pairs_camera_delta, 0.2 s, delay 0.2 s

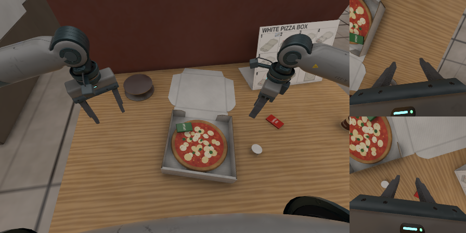R 329 -29 650, 0 58 81, 55 -68 49, 56. L -237 -10 579, 0 58 81, -85 43 -31, 83. Base. Head -6 54. Camera 628, 0 -58 -82

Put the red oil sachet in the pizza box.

R: position x=+111 y=-6 z=+12 rotation rx=+0.0 ry=+9.0 rz=+12.6 | L: position x=+0 y=+0 z=+0 | base forward=+0 left=+0 turn_left=+0.0
